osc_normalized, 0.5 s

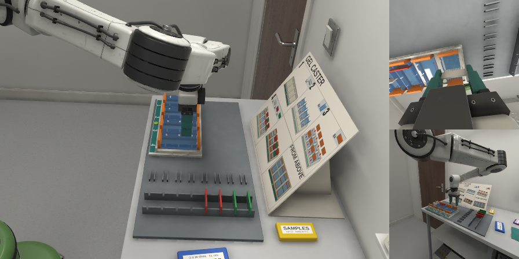R 693 97 103, 0 0 -100, -1 -100 0, 59. Base. Camera 686 -802 707, 3 82 -57, 100 0 5

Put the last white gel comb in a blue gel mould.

[-0.073, 0.693, -0.008, 0.000, 0.000, 0.000, -0.04, 0.000, 0.000, 0.000]
